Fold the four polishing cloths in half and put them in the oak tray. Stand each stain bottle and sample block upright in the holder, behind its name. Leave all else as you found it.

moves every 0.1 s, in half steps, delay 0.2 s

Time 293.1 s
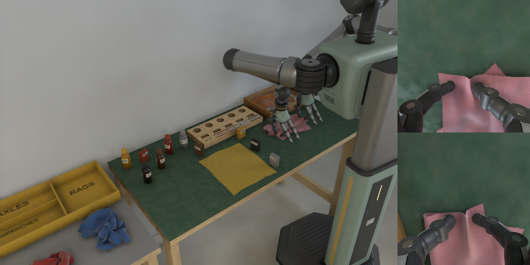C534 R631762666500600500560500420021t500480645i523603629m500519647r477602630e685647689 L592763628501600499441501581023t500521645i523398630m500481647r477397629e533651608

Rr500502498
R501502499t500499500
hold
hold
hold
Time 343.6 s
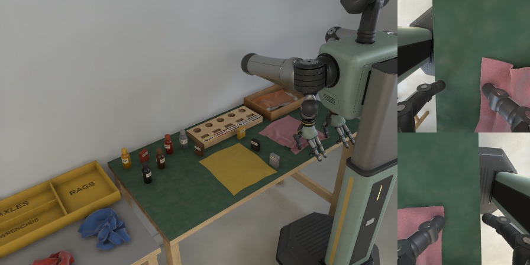C534 R656764614503600496558495419050t500465645i523602629m500533646r477602630e664659681 L617764591503600496442505581050t500534645i523397629m500467647r477402633e554664623

L503500497499500499500
L504500493497500497500t500499500
L507498487496500496500
L510498482492500494500
L512498480492500494500
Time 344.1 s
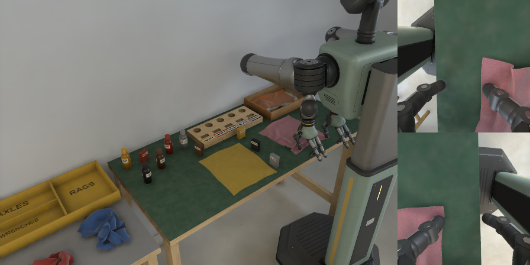C534 R656764614503600496558495419050t500465645i523602629m500533646r477602630e664659681 L617764590504600494442507581050t500535645i523397629m500467647r477402633e553664623

L512498480492500494500
L513498482492500494500
L510498485493500493500t500497499
L507500487494500494500t500496499
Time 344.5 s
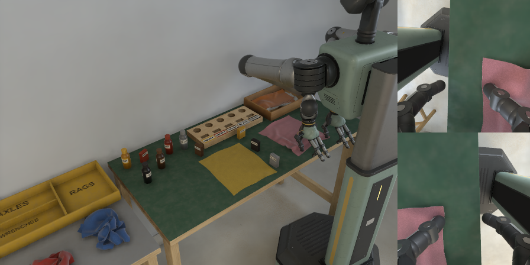C534 R656764614503600496558495419050t500465645i523602629m500533646r477602630e664659681 L619763587508599489443514581051t500536645i523397629m500467647r477402633e551665621

hold
hold
hold
R500492500t500503500m500499500 L499492501m500502500
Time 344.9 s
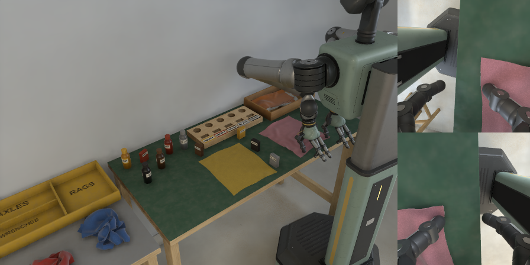C534 R656764614503600496558495419050t500466645i523602629m500533646r477602630e664659681 L620763585511598486443518580050t500535644i523397629m500467647r477402633e549666619

R497482503t500501500 L497484506t500499500m500501500
R493472507t500504499i500498502m500494499r500499500 L491474511t500497500i500502502m500506499r500496496
R490468513t500507499i500495505m500489498r500496503 L487470515501500501500t500499501i500500501m500501500r500495496
R480470525501498501500t500502500i500501500m500498500r500501499 L479472527503498503500m500501500
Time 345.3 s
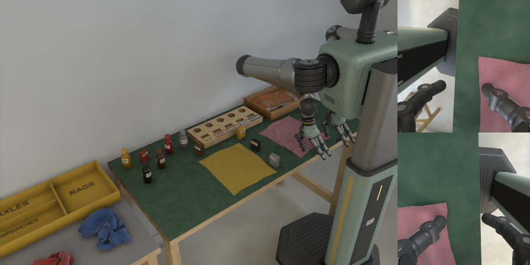C534 R655761615503600496558495419048t500467645i523602629m500532646r477602630e664657681 L620761586511598486443518580047t500533644i523397629m500468647r477402633e548664619

R470476541t500502500i500501499m500499500 L470478538504496504500t500496500i500502501m500506499r500497497
R461486549501498501500t500498501i500502498m500504502r500507494 L461486546506496506500t500499500i500501500m500501500r500497497
R460492551501496501500i500502498r500504496 L459494549507498507500t500497500m500503500r500498498
R460494553503496503500m500502501e524474510 L457496548507498507500t500501500i500498498m500498501r500497498
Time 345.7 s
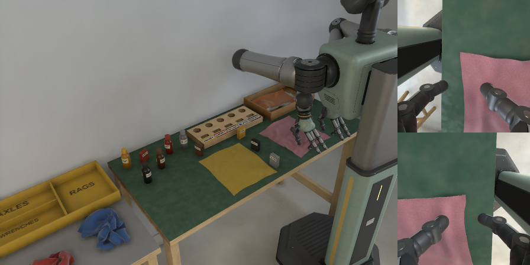C534 R650755622503600497559496419039t500471644i523601631m500527646r477599632e668649684 L614755593509599488441515580041t500531645i523400632m500473646r477400632e543656617

R460496553503496503500e517474506 L459496546508496506500t500501500i500498498
R460496553503496503500 L460496548508496506500t500501500r500497497
R460496553i500503497 L460496548507496507500i500498498e483476483
R461498552503496503500 L463498545506496506500i500497497e485476484
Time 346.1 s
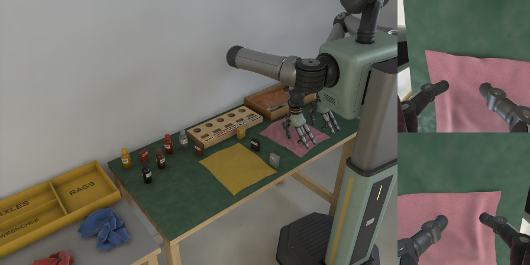C534 R641754633501600498561498421043t500469645i523600631m500529647r477602629e673643686 L604755604505600494439508579041t500531645i523403634m500472647r477399631e537650612

R467502544 L467504538506496506500
R478512529 L477514525504498504500
R487518515 L489520514i500495496
R496520504 L497520503
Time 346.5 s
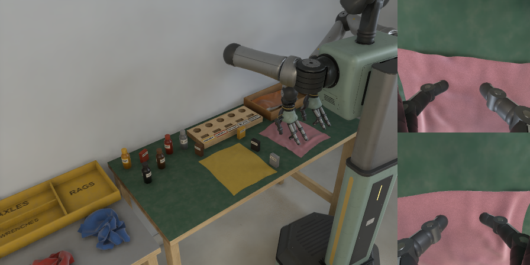C534 R633754644500600499563499422043t500469645i523600631m500529647r477603629e676641686 L596755613501600498437502577042t500531645i523405636m500472647r477398629e533646609

R500516500 L501516499
L503508497i500496496
R503502497 Li500496497
hold
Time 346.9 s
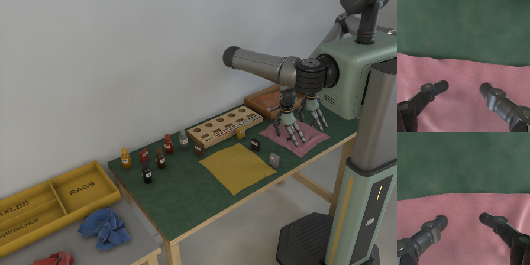C534 R632759645500600499563499422043t500469645i523600631m500529647r477603629e675644686 L595759614501600498437502577042t500531645i523401632m500472647r477397629e533649608

hold
hold
R501502499 L501502499
R503506500503498500500 L500508497
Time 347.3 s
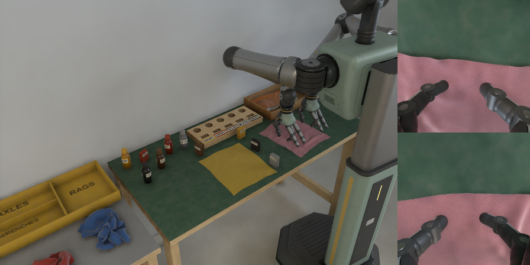C534 R632759645500600499563499422043t500469645i523600631m500529647r477603629e675644686 L596759614500600498437501577042t500531645i523398630m500472647r477397629e533649608

R503510500 L500510497503500500500
R503512497 L499512499
R503512497 L500514497
R501512499 L500512497
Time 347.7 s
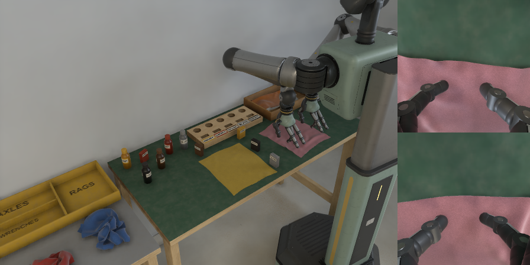C534 R632761646500600500564500423043t500469645i523600631m500529647r477603629e675645686 L595761614501600500437501577042t500531645i523398629m500472647r477397629e533650608

R501510499 L501508499
R501506499 L501506499
hold
hold
